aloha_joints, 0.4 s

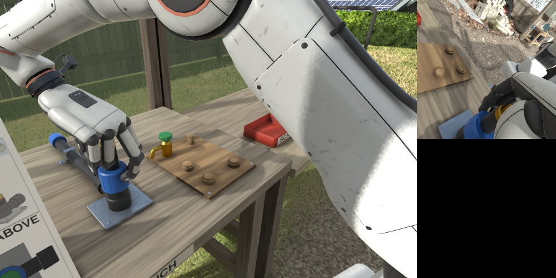R joints -34 40 67 -64 139 111, 541 255 108, 1 -1 -100, -64 -77 0, 50, tips 17 30 176, 35 100 178, 9 102 178, -15 61 79, -31 59 72. Torso joints 398. Base. Camera 41 266 427, 79 -39 -48, -44 -90 0
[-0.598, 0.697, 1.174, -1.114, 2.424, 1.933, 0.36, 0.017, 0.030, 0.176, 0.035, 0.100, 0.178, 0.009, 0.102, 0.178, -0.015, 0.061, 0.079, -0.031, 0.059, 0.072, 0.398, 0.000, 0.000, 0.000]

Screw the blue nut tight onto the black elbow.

[-0.602, 0.697, 1.173, -1.124, 2.425, 1.923, 0.32, 0.018, 0.029, 0.176, 0.035, 0.100, 0.178, 0.009, 0.102, 0.179, -0.015, 0.061, 0.079, -0.031, 0.059, 0.073, 0.398, 0.000, 0.000, 0.000]
